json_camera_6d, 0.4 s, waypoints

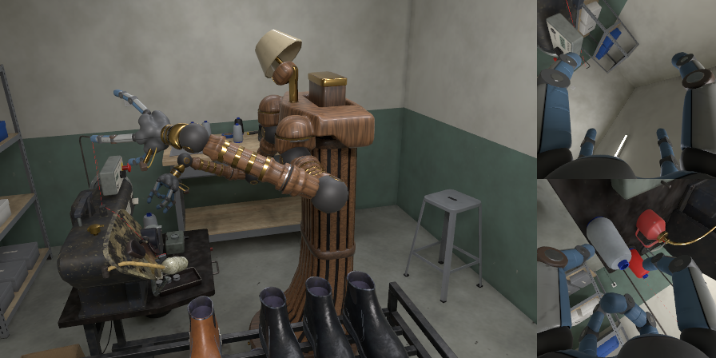R -610 129 2241, -54 82 -20, -54 -51 -67, 39, tips 0 -85 179, 52 0 179, 0 -26 114, -52 0 180. L -443 -156 1301, -84 -15 52, -53 36 -76, 195, tips 0 110 179, 110 0 179, 0 -110 179, -110 0 179. Base. Camera 1823, -4 -93 -36
{"right": {"position": [-0.610, 0.129, 2.241], "rotation": [0.653, 0.249, -0.715, -0.536, -0.515, -0.669], "gripper": 0.039, "thumb": [0.000, -0.085, 0.179], "index": [0.052, 0.000, 0.179], "middle": [0.000, -0.026, 0.114], "ring": [-0.052, 0.000, 0.180]}, "left": {"position": [-0.443, -0.156, 1.301], "rotation": [0.067, 0.920, 0.386, -0.535, 0.360, -0.765], "gripper": 0.195, "thumb": [0.000, 0.110, 0.179], "index": [0.110, 0.000, 0.179], "middle": [0.000, -0.110, 0.179], "ring": [-0.110, 0.000, 0.179]}, "base": [0.000, 0.000, 0.000]}

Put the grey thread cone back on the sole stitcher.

{"right": {"position": [-0.621, 0.174, 2.242], "rotation": [0.654, 0.249, -0.715, -0.537, -0.513, -0.669], "gripper": 0.040, "thumb": [0.000, -0.084, 0.179], "index": [0.052, 0.000, 0.179], "middle": [0.000, -0.026, 0.115], "ring": [-0.052, -0.001, 0.180]}, "left": {"position": [-0.443, -0.156, 1.300], "rotation": [0.066, 0.920, 0.386, -0.534, 0.359, -0.765], "gripper": 0.195, "thumb": [0.000, 0.110, 0.179], "index": [0.110, 0.000, 0.179], "middle": [0.000, -0.110, 0.179], "ring": [-0.110, 0.000, 0.179]}, "base": [0.000, 0.000, 0.000]}
